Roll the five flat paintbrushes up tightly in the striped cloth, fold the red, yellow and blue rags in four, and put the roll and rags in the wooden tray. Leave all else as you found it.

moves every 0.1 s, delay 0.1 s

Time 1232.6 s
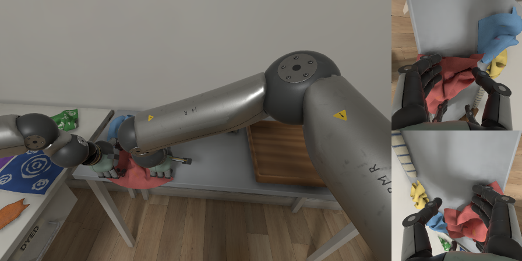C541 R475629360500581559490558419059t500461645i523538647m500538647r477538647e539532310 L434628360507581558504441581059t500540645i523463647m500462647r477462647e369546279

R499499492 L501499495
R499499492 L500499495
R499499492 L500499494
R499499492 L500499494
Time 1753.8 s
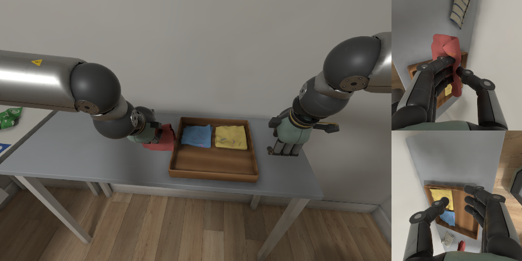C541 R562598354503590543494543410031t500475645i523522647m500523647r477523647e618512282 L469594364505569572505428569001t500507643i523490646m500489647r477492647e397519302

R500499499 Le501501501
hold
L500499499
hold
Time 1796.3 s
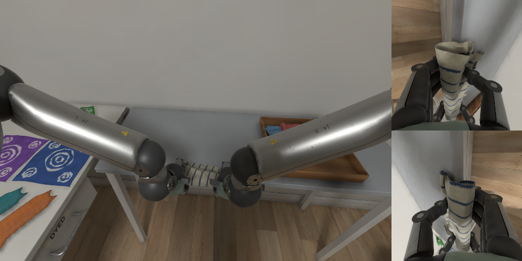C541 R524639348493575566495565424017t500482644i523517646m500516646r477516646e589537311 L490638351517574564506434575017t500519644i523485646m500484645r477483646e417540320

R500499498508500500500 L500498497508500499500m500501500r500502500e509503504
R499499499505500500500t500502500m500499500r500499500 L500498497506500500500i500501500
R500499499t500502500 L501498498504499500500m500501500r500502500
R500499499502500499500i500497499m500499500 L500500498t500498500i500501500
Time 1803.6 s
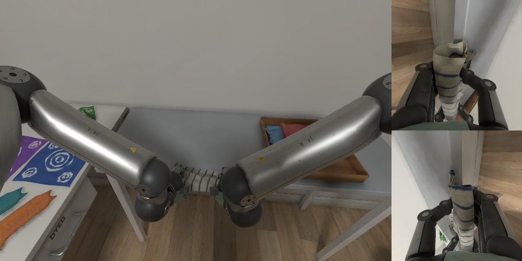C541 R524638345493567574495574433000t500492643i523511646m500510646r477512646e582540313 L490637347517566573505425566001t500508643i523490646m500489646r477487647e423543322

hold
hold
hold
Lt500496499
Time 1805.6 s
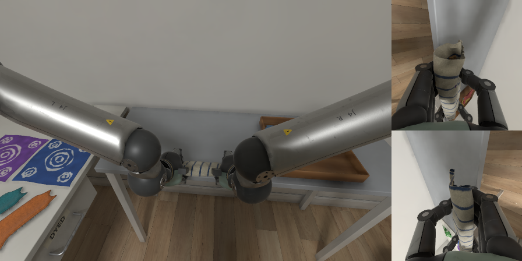C541 R524621348491569572495572430000t500492643i523511646m500510646r477512646e590527307 L490620351519569570505428569001t500507642i523490646m500488646r477487647e415531317

R501489510497500501500 L501489509497500500500
R501490510497500501500 L501490510497500500500
R501491510 L501490511498500500500
R501491511498500500500 L501491511497500500500
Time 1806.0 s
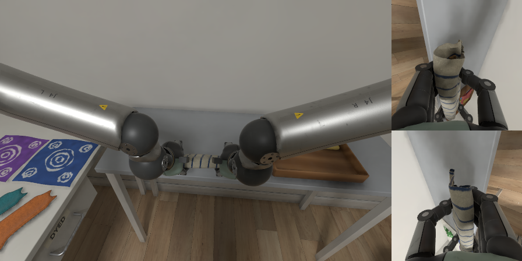C541 R524617352491572569495568427000t500492643i523511646m500510646r477512646e595525305 L490616355519572567505431572001t500507642i523490646m500488646r477487647e412528314

R501491511497500500500 L501491511497500500500
R501492510497500500500 L502492510498500500500
R501493509498500500500 L502493508498500500500
R501494506e502497498 L501494506
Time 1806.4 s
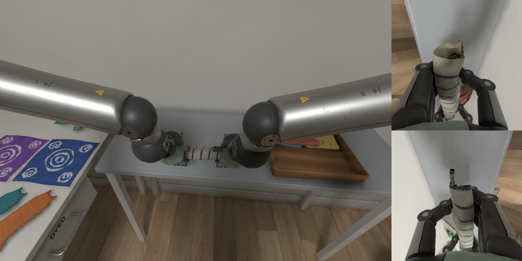C541 R525614358491575566495566425000t500492643i523511646m500510646r477512646e597524304 L491613360519574564505434575001t500507642i523490646m500488646r477487647e410527313

R501496503499500500500e501497498 L500496504499500500500
R500498501
hold
hold
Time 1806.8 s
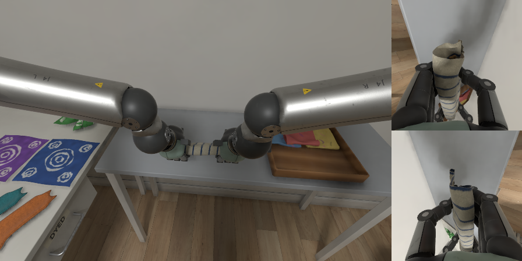C541 R525612360491576564495564424000t500492643i523511646m500510646r477512646e597523303 L491612362519575563505435576001t500507642i523490646m500488646r477487647e410526313

hold
hold
hold
hold
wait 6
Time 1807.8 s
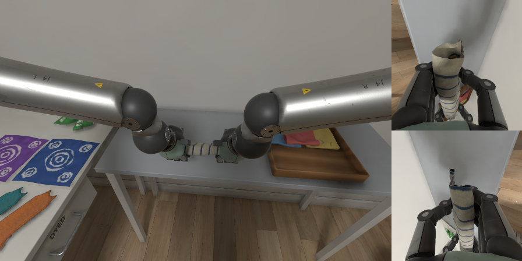C541 R525612360491576564495564424000t500492643i523511646m500510646r477512646e597523303 L491612362519575563505435576001t500507642i523490646m500488646r477487647e410526313

hold
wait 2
B500496500
B501488500
B502478500
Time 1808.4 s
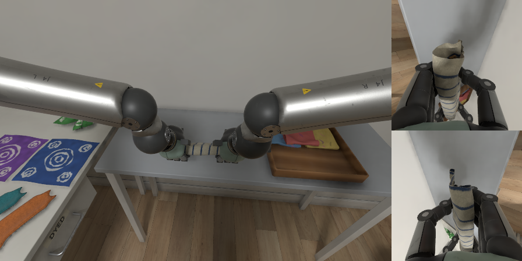C541 R525612360491576564495564424000t500492643i523511646m500510646r477512646e597523303 L491612362519575563505435576001t500507642i523490646m500488646r477487647e410526313

L504498499500500501500 B502468500
R504499499500500501500 B503459499
B504451499
B504445500
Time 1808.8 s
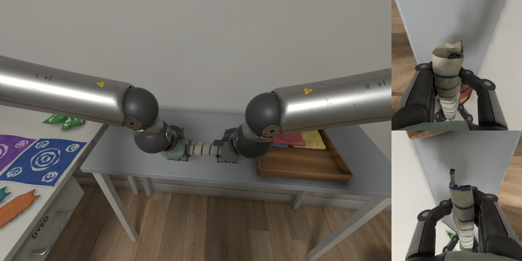C541 R525612360491576564495564424000t500492643i523511646m500510646r477512646e595523303 L491611362519576563505435576001t500507642i523490646m500488646r477487647e408526313

B504440500
B505435500
B505433499
B505433499
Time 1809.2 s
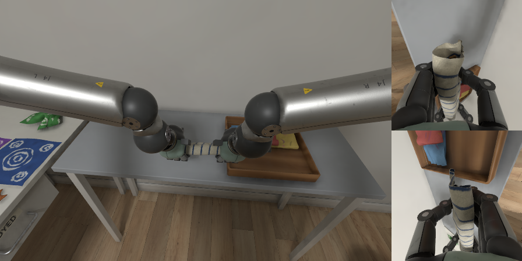C541 R525612360491576564495564424000t500492643i523511646m500510646r477512646e594523303 L491611362519576563505435576001t500507642i523490646m500488646r477487647e407526313

B505433499
B505434500
B505438500
B505443500
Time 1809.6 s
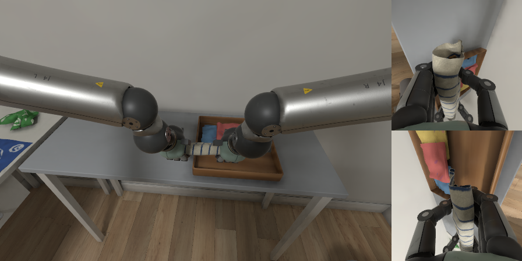C541 R525612360491576564495564424000t500492643i523511646m500510646r477512646e594523303 L491611362519576563505435576001t500507642i523490646m500488646r477487647e406526313

B504449499
B503457499
B502466500
B502475500
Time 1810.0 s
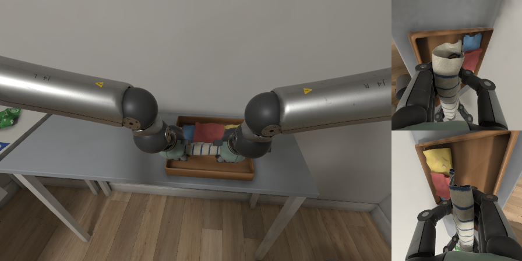C541 R524612360490576564494564423000t500492643i523511646m500510646r477512646e594523303 L490611362518576563506435576001t500507642i523490646m500488646r477487647e407526313

B501485500
hold
hold
B500500500
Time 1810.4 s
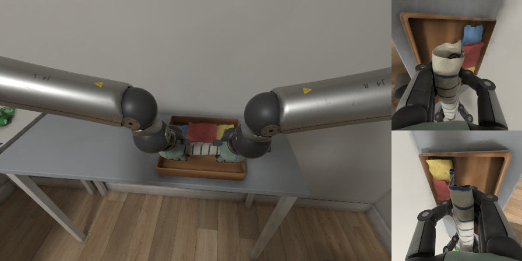C541 R524612360490576564495564424000t500492643i523511646m500510646r477512646e597523303 L490611362518576563506435576001t500507642i523490646m500488646r477487647e409526312

hold
hold
hold
hold
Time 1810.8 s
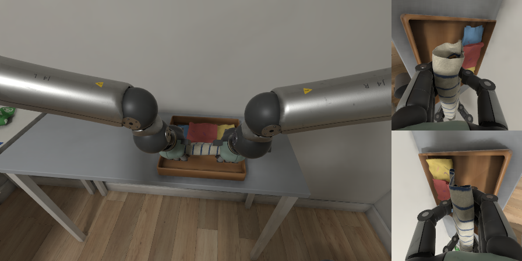C541 R525612360491576564495564424000t500492643i523511646m500510646r477512646e597523303 L491611362519576563505435576001t500507642i523490646m500488646r477487647e410526313

hold
R500499499499500500500 L500499499499500500500
R500500499498500500500 L500500499498500500500
R500501499496500500500 L500500499496499501500
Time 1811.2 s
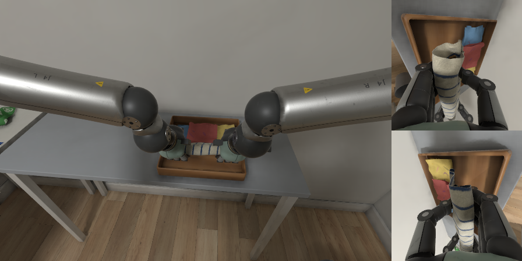C541 R525612360491577563495563423000t500492643i523511646m500510646r477512646e598523303 L491611362519576562506436577001t500507642i523490646m500488646r477487647e410526313

R500501498494500500500 L500501499494499502500
R500502498492501500500 L500502499492499502500
R500503498490501500500 L500502498490499501500
R499503498490500499500 L500502498490499501500
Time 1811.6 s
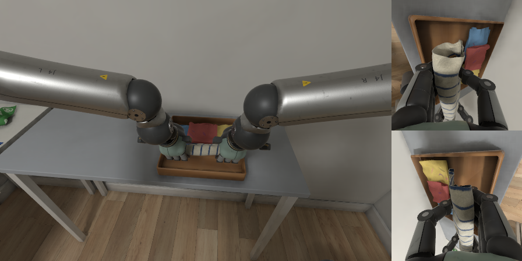C541 R525613359491583555494555417000t500492643i523511646m500510646r477512646e597523303 L491613362516583554506445583001t500507642i523490646m500488646r477487647e411525313

R499502498491500499500 L500503499491499502500
R500503498491501500500 L500503499491499502500
R500504498490501500500 L500503498491499502500
R500504498490500500500 L500504498490500502500
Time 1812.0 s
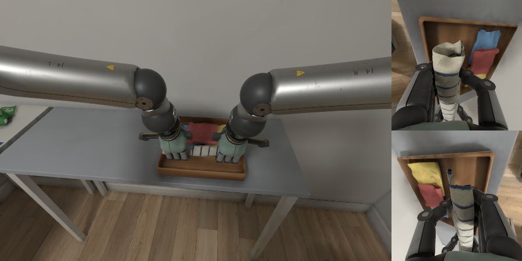C541 R525615359492590543494543410000t500492643i523511646m500510646r477512646e596523304 L491614361514590542506457590001t500507642i523490646m500488646r477487647e413525314

R500505498490500500500 L500506498490500502500
R500506498490501499500 L500506498490499502500
R500507497490501499500 L500507498490499502500
R500507498491500500500 L500507499491500502500
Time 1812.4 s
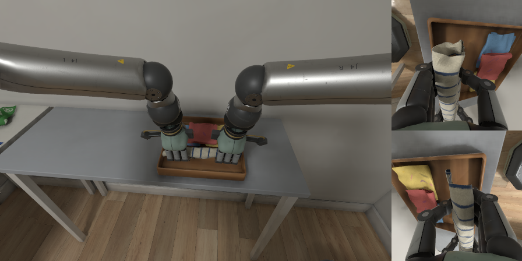C541 R524618358494596529494528404000t500492643i523511646m500510646r477512646e593525305 L491618360511596527506472596001t500506642i523490646m500488646r477488647e417526316

R500506499491500500500 L500507499491500502500
R500507499491500499500 L500507499492500502500
R500508499493501499500 L500508499493499502500
R500509500496501499500 L500509500496499502500
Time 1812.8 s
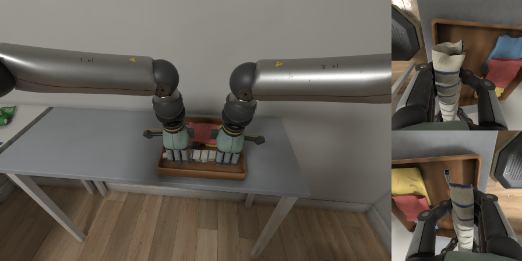C541 R524622357494599516494515401000t500492643i523511646m500510646r477512646e589527308 L490621360508599515507485599001t500506642i523490646m500488646r477488647e421528318

R501510501497500499500 L500509501498500501500
R501510502 L501510502498500501500e508503503
R500510503499500500500 L501510503
R500509504499500500500 L501509505499500501500
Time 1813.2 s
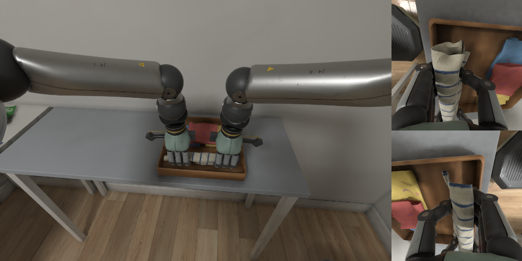C541 R525627358495599512494511401000t500492643i523511646m500510646r477512646e587530309 L491626361507599511506489599001t500506642i523490646m500488646r477488647e424530319

R501508505e493503503 L501508506
R501507506 L500507505
R500506505 L500505504
R500504502 L500503503
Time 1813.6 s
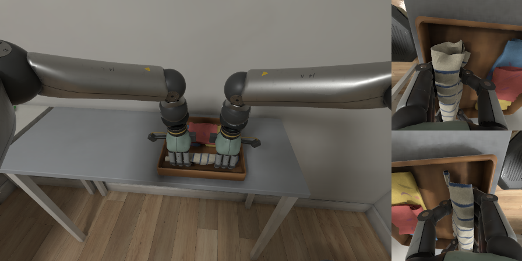C541 R525630361496599511494510401000t500492643i523511646m500510646r477512646e584531310 L491630363506599510507490599001t500506642i523490646m500488646r477488646e427532320

R500502501t500504499 L500502502
R500500500
hold
Rt500505498
hold
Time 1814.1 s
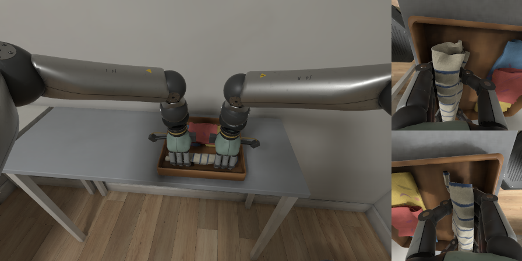C541 R525632362496599511494511401000t500493643i523511646m500511646r477512646e584533311 L491631365506599510507490599001t500506642i523490646m500488646r477488647e428533321

hold
hold
hold
L500499500
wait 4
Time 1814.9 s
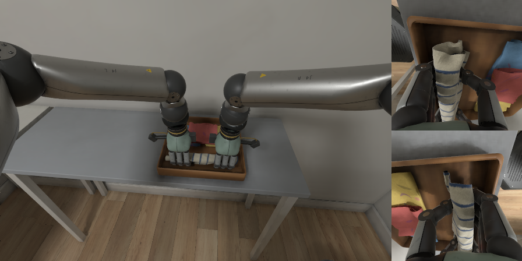C541 R525632362496599511494511401000t500493643i523511646m500511646r477512646e584532311 L491631365506599510507490599001t500506642i523490646m500488646r477488647e428533321

R501499500
L500499500
R500500500
R500500501 L500500501
R501499501 L500500502
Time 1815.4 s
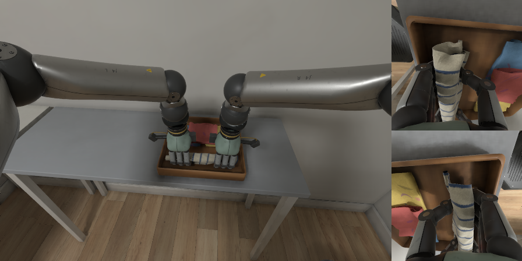C541 R525632362496599511494511401000t500493643i523511646m500511646r477512646e583533311 L491631365506599510507490599001t500506642i523490646m500488646r477488647e428533321

R501499502 L501500502
R501499502 L501499501
R500500501 L501499501
R500499501 L500500501
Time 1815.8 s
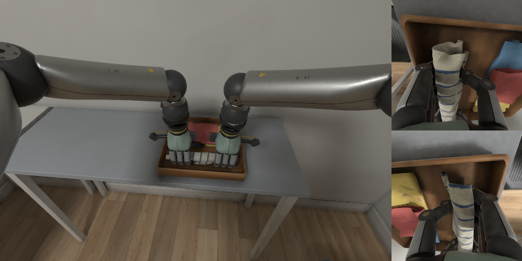C541 R525632363496599511494510401000t500493643i523511646m500511646r477512646e583533311 L491631366506599510507490599001t500506642i523490646m500488646r477488647e428533321

R501499502 L500500502
R501499502m500496499 L500500502
R501500501 L501500501
R500500501 L501500501
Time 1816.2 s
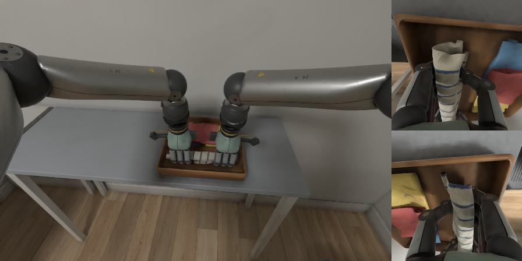C541 R525632365496599511494510401000t500494643i523511646m500511647r477512646e583533311 L491632368506599510507490599001t500506642i523490646m500488646r477488647e429534321

R500500502t500505498m500496499 L500500502
R500500502 L500500502
R500500501 L500500501
R501500501m500496499 L500500501
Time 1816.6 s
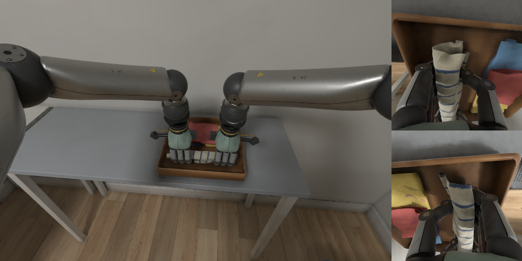C541 R525632366496599511494511401000t500494643i523511646m500512647r477512646e582533312 L491632369506599510507490599001t500506642i523490646m500488646r477488647e430534321

R501500500t500505498 L500501501
R500501500 L500502500
R500502500m500496499 L500502500
R500498499 L500499499
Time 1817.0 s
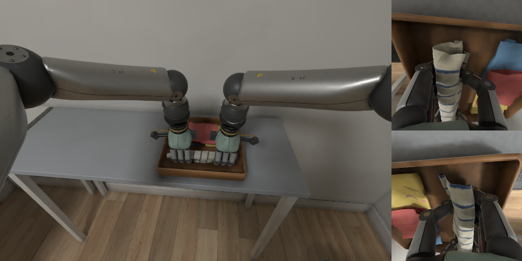C541 R525633366496599511494511401000t500495642i523511646m500512647r477512646e581534312 L491633369506599510507490599001t500506642i523491645m500488646r477488647e430535322

Rm500496499
Rt500505498
hold
hold
hold
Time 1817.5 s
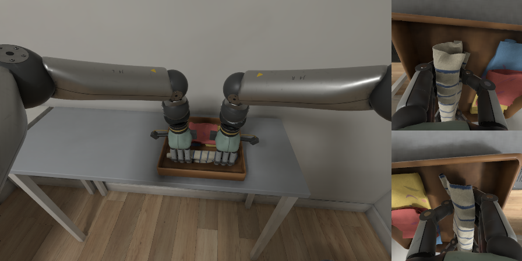C541 R525633366496599511494511401000t500496642i523511646m500513648r477512646e582534312 L491632369506599510507490599001t500506642i523491645m500488646r477488647e430534322

hold
R500500500
hold
R500501500
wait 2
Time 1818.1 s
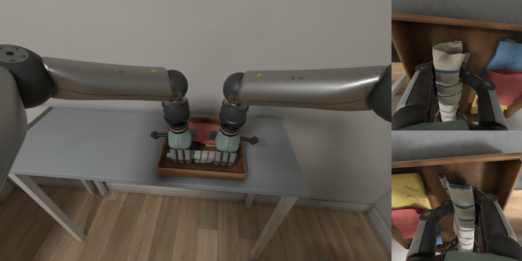C541 R525633367496599511494511401000t500496642i523511646m500513648r477512646e581534312 L491632369506599510507490599001t500506642i523491645m500488646r477488646e430534322

R501500500t500490503m500499499r500499500 L500500500t500509503i500496502m500499501r500499500
R501500501t500485503i500504500m500502499r500503500 L500500502t500515503i500491502m500494501r500494500
R500500502t500479503i500507500m500507499r500507500 L500499503t500520503i500486502m500490501r500490500
R500499503t500485501i500512500m500510500r500510500 L500500502t500515501i500482501m500489500r500489500
R500499502t500489500i500516500m500511500r500511500 L500500502t500512500i500478500m500489500r500489500
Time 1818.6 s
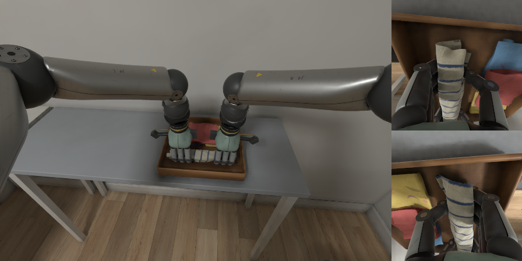C541 R525633368496599511494511401013t500484645i523513646m500514647r477515647e581534312 L491632370506599510507490599017t500518645i523486646m500483647r477483647e431535322

R500499502t500491499i500519500m500511500r500511500 L500500502t500509500i500477500m500490500r500490500
R501499502t500492500i500519500m500510500r500509500 L501500501i500480500
R501499502i500515500 L500501501i500486500
R501500502t500497500m500503500 L500501502i500491501r500499500
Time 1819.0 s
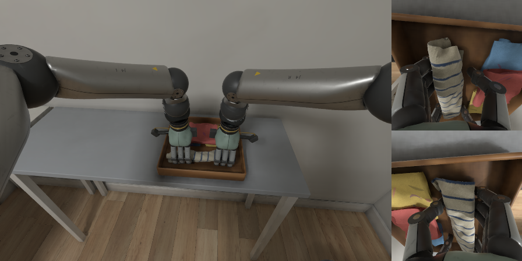C541 R525633369496599511494511401038t500471645i523530645m500527647r477527647e580534312 L492632372506599510506490599041t500530645i523466645m500471647r477471647e432535322

R500500502i500506501 L500501502i500495502
R500500502i500503501 L500501502i500498502
R500500502i500500501 L500501502i500500502
Ri500498501 L500501502i500503502
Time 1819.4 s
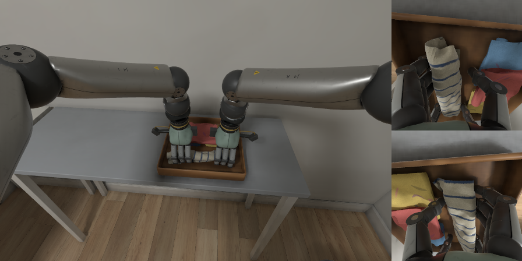C541 R526632370496599511494510401044t500469645i523538646m500530647r477530647e579535313 L492632373506599509507490599044t500532645i523460646m500470647r477470647e433535322

R500500501i500496501 L500502502i500506501
Ri500494501 Li500508501
Ri500493501 Li500508501
Ri500493501 Li500508500
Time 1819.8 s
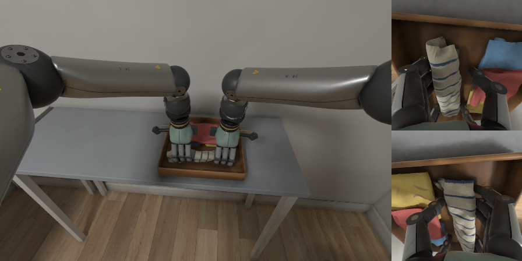C541 R526632371496599511494510401044t500469645i523537647m500530647r477530647e578535313 L492632374506599509506491599044t500532645i523463647m500470647r477470647e434535323

Ri500493501 Li500507500
Ri500494500 Li500506500
Ri500494500
Li500502500
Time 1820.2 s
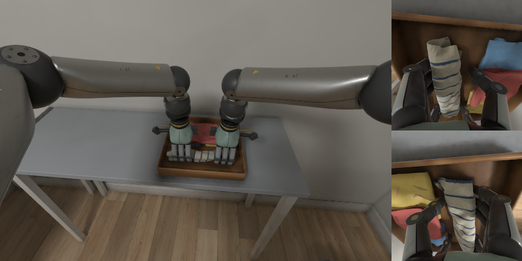C541 R526632371496599510494510401044t500469645i523531647m500530647r477530647e578535313 L492632374506599509506490599044t500532645i523471647m500470647r477470647e434535323

hold
Ri500498499
Li500499500
Ri500500499
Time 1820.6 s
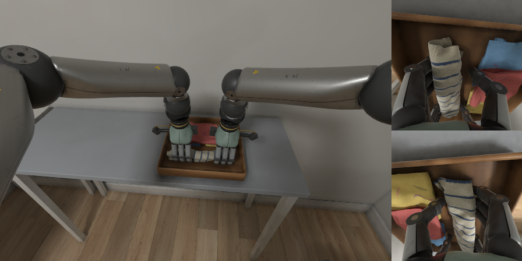C541 R526632371496599511494510401044t500469645i523528647m500530647r477530647e578535313 L492632374506599509506490599044t500532645i523473646m500470647r477470647e434535323

Ri500501500 L499500499501500500500i500498501
R500498499501500500500 L499499499502500500500i500498501
R500497499502500500500i500502500 L500498499503500499500i500497501
R500496499503500500500i500502500 L500497499504500499500
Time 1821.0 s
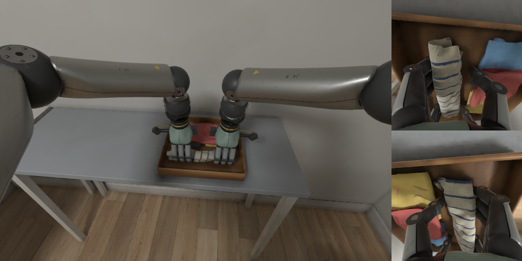C541 R525632371496599511494511401044t500469645i523528646m500530647r477530647e579534313 L492632374506599510506489599044t500532645i523472646m500470647r477470647e433535322

R501495500504500500500 L500496499504500499500
R501495500504500500500 L500495500504500500500i500498500
R500495500504500500500 L500495500503500500500i500499500
R500495500503500500500 L500495500504500500500i500500499
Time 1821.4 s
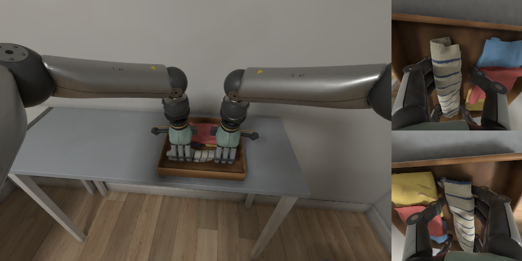C541 R526631371496599516494516401044t500469645i523529646m500530647r477530647e581533312 L492630374506599516506484598044t500532645i523470647m500470647r477470647e431534322

R500495501503500500500 L500495500504500499500
R500496501504500500500 L500495501503500499500
R500496501504500500500 L500496501503500500500
R500496500503500500500 L501496501503501500500
